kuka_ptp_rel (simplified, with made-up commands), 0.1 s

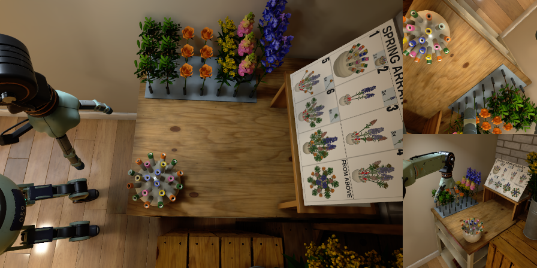R joints -13 3 77 -2 89 -77, 425 86 384, 0 0 -100, 0 100 0, 142, tips 0 -82 147, 71 41 147, -71 41 147. Torso joints 204. Base. Camera 644 -155 955, 10 31 -95, 98 -19 4

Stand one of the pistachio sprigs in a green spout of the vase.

PTP_REL {A1 -0.02, A2 -0.12, A3 0.12, A4 -0.01, A5 -0.03, A6 0.02}
SET_base({forward 2.7, left 7.4, turn_left -0.23})
